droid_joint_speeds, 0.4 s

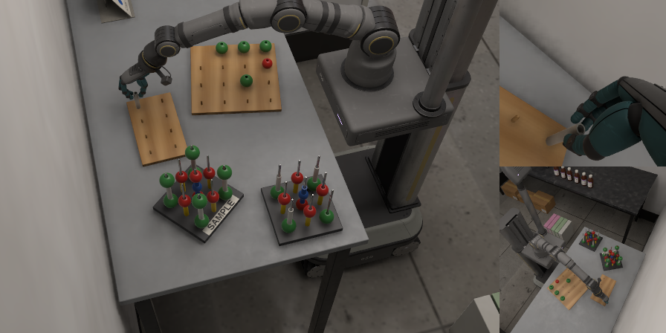R joints 9 62 0 49 0 32 1, 707 -97 73, 0 0 -100, 98 -18 0, 14, tips 13 26 104, 18 52 105, 3 53 105. Torso joints 575. Base. Camera 718 1083 1484, -15 -52 -84, -96 27 1

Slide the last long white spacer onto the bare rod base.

[0.00, 0.00, 0.00, 0.00, 0.00, 0.00, 0.00, 0.97, 0.001, 0.009, 0.000, 0.000, -0.015, 0.000, 0.000, -0.017, 0.000, 0.000, 0.000, 0.000, 0.000]
